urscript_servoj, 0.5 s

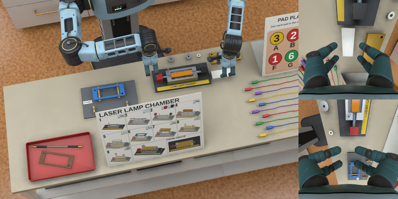R joints 101 20 -85 98 -79 96 -90, 424 -10 924, 2 1 -100, 98 -20 2, 26, tips 19 -21 109, 19 21 109, -19 21 109, -19 -21 109. L joints 93 53 -86 84 -89 97 -159, 533 303 878, 0 0 -100, -98 19 0, 50, tips 19 33 131, 19 -33 131, -19 -33 131, -19 32 131. Torso joints 562. Base. Camera 1239 -310 2625, -36 13 -92, 36 93 -1
servoj([1.7673, 0.3529, -1.4914, 1.7101, -1.3864, 1.6715, -1.5662]) # right
rq_move(197) # right
set_thumb([0.019, -0.021, 0.109]) # right
set_index([0.019, 0.021, 0.109]) # right
set_middle([-0.019, 0.021, 0.109]) # right
set_ring([-0.019, -0.021, 0.109]) # right
servoj([1.6272, 0.9172, -1.4963, 1.4680, -1.5491, 1.6921, -2.7757]) # left
rq_move(141) # left
set_thumb([0.019, 0.033, 0.131]) # left
set_index([0.019, -0.033, 0.131]) # left
set_middle([-0.019, -0.033, 0.131]) # left
set_ring([-0.019, 0.032, 0.131]) # left
set_torso([0.562])
set_base([0.000, 0.000, 0.0000])

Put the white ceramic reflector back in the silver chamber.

servoj([1.7628, 0.8634, -1.4172, 2.1369, -1.3045, 1.7488, -1.6245]) # right
rq_move(196) # right
set_thumb([0.019, -0.022, 0.109]) # right
set_index([0.019, 0.021, 0.108]) # right
servoj([1.6241, 0.9146, -1.4965, 1.4694, -1.5518, 1.6858, -2.7744]) # left
rq_move(140) # left
set_index([0.019, -0.034, 0.131]) # left
set_ring([-0.019, 0.033, 0.131]) # left
set_base([0.000, 0.000, 0.0002])
